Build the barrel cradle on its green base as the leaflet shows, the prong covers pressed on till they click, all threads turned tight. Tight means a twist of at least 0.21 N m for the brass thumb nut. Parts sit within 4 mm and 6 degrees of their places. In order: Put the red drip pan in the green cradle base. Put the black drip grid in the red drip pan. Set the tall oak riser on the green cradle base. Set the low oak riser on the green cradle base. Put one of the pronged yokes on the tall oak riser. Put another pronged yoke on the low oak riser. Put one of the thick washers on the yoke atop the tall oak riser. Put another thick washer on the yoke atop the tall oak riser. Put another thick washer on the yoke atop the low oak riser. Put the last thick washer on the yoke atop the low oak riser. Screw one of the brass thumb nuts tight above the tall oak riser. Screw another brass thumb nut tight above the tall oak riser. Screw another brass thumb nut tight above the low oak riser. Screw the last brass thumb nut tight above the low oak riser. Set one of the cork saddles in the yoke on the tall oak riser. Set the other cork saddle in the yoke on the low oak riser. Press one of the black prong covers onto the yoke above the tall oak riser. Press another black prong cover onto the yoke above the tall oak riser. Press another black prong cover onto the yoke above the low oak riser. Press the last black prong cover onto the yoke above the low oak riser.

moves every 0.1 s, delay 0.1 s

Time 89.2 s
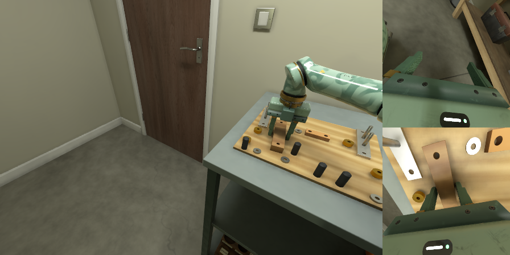C534 R577595373499600501589501454046e603541304 L431716144529551419418470451110e418616185 E486534

R500499500500500500460
R500500500500500500460
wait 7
R500498499
R500491499
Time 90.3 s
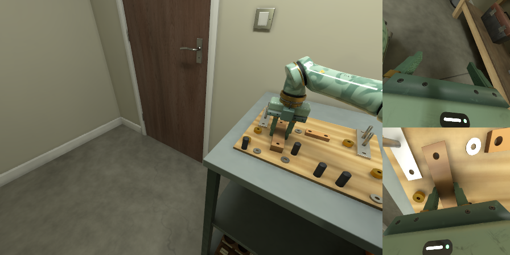C534 R577594373499600501589501454035e603541304 L431716144530551419418470451110e419616185 E486534

R500481499
R500463500
R500449499
R502442496500498500500
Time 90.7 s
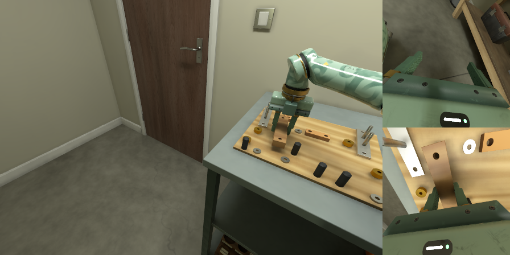C534 R577584373499600501589501454035e602534304 L431716144529551419418470451110e418616185 E486534

R505445492500495500500
R512455483500488500500
R518468473500481500500
R527482461499473500500
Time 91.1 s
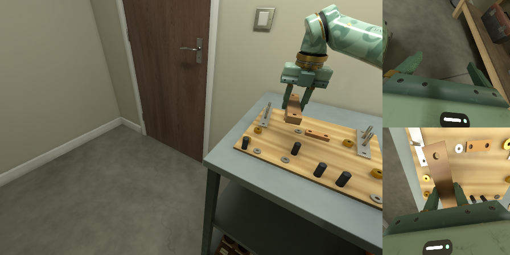C534 R580563368499600502594501465035e606524299 L431716144530551419418470451110e419616185 E486534

R532492453499467500500
R531498454499468500500
R526500461499473500500
R517501473499481499500
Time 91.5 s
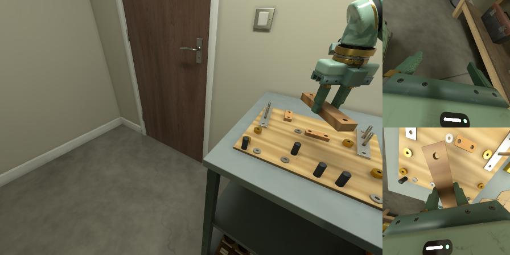C534 R592559350499600502600501508035e621526284 L431716144529551419418470451110e418616185 E486534

R511501483499488499500
R505500491499494500500
hold
hold
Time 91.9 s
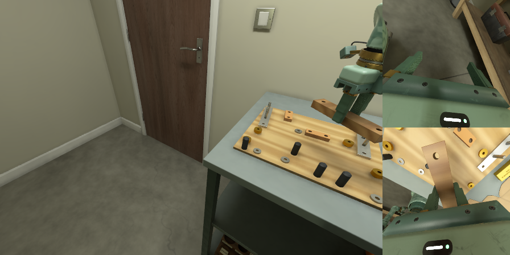C534 R597560344499600501597501523035e624528280 L431716144529551419418470451110e418616185 E486534

hold
hold
B499497498
B497493496
B496490493
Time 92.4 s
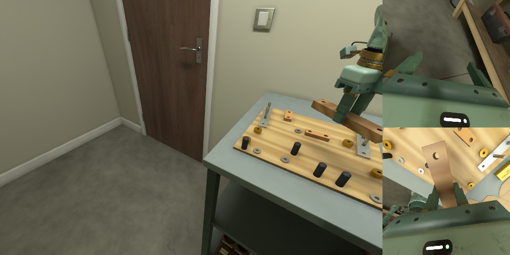C534 R597560344499600501597500523035e625528280 L431716144530551419418470451110e419616185 E486534

B495487491
B494483488
B492480486
B491477484
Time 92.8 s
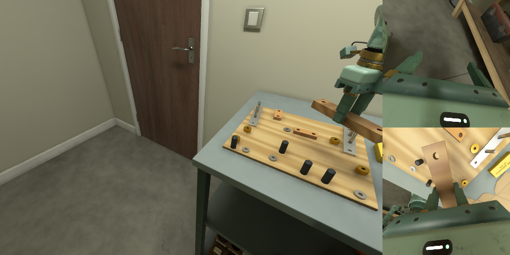C534 R597560344499600501597500523035e626528279 L431716144530551419418470451110e420616186 E486534

B489474482
B488471480
B487468478
B486465476
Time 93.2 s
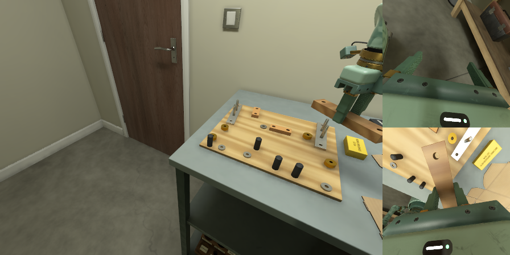C534 R597560344499600501597501523035e627528279 L431716144530551419418470451110e420616186 E486534

B485462474
B484460473
B483458471
B482456470
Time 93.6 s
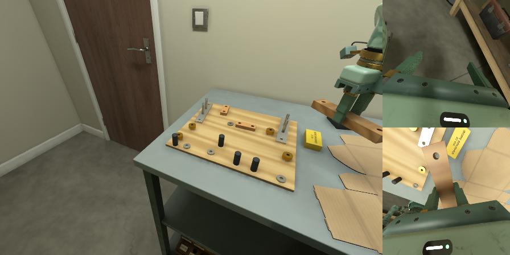C534 R596560344499600501597501523035e628528278 L431716144530551419418470451110e421616186 E486534

B481455468
B480453467
B480452466
B479450465
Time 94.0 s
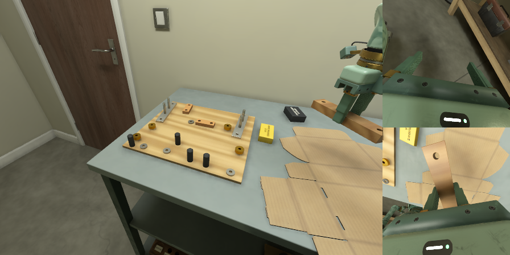C534 R597560344499600501597501523035e628528278 L431716144530551419418470451110e421616186 E486534

B478449465
B478448464
R500499499 B478447464
B478447463
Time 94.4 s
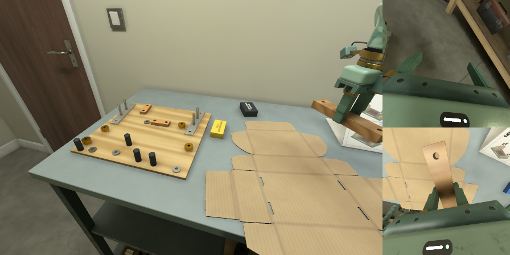C534 R596560344499600501597501523035e628528278 L431716144529551419418470451110e421616186 E486534

B478447463
B478447463
B478447463
B478448464
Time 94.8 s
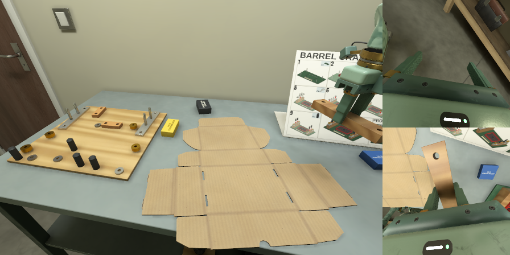C534 R597560344499600501597501523035e629528278 L431716144530551419418470451110e422616186 E486534

B478449464
B479449465
B479450466
B480452467
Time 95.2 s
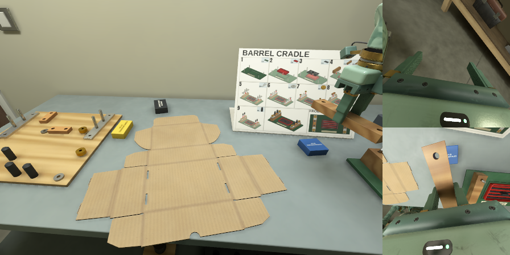C534 R596560344499600501597501523035e628528278 L430716144529551419418470451110e421616186 E486534

B480453467
B482455468
B483457470
B483459472
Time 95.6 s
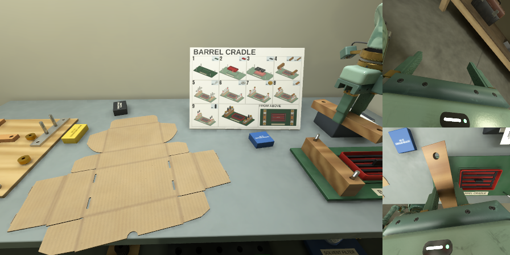C534 R596560344499600501597501523035e627528279 L430716144529551419418469451110e420616186 E486534

B484462474
B485464475
B486466476
B488469479
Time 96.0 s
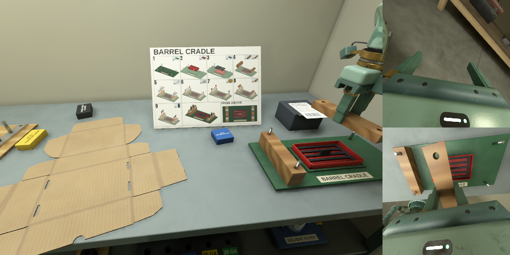C534 R597560344499600501597501523035e627528279 L431716144529551419418470451110e420616186 E486534

B489473481
B490476483
B491478485
B493481487
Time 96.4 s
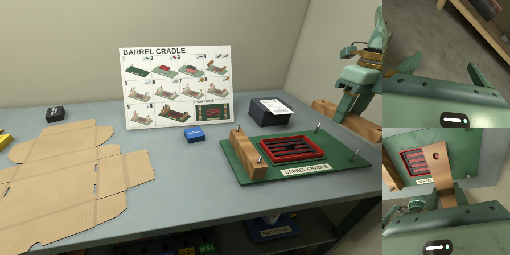C534 R597560344499600501597501523035e626528279 L431716144529551419418470451110e420616186 E486534

B494485490
B495488492
B497491494
B498495496
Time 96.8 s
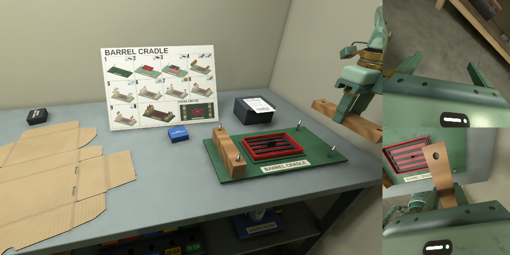C534 R597560344499600501597501523035e625528280 L431716144529551419418470451110e419616186 E486534

hold
hold
hold
hold
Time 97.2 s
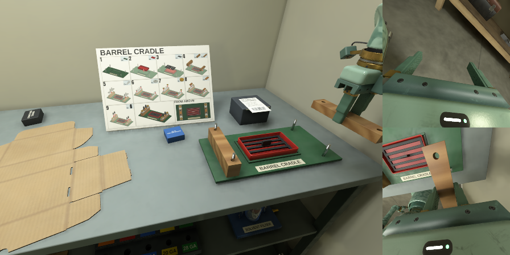C534 R597560344499600501597501523035e624528280 L431716144529551419418470451110e419616185 E486534

hold
hold
R500505506
R501512514500501500500
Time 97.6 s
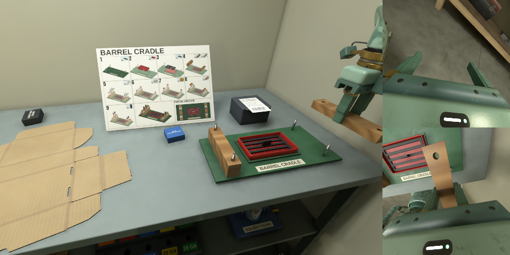C534 R596561345499600500597501523035e624528281 L431716144529551419418470451110e418616186 E486534

R502522526
R502530536501502500500
R502533538501502500500
R501529535
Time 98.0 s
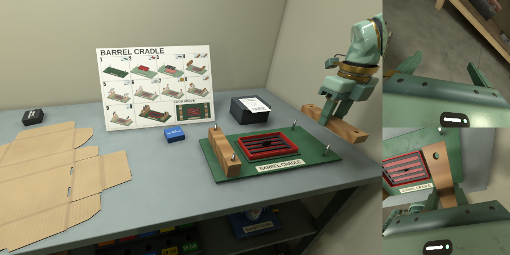C534 R597572358499600500598501521035e618530289 L431716144530551419418470451110e418616185 E486534

R501520525501501500500
R501512515
R501505506
hold
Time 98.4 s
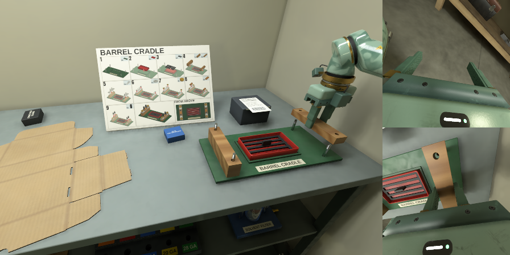C534 R598579365499600501598501520035e613531294 L431716144529551419418470451110e418616185 E486534

hold
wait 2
R499500500
R499503500
R499505499
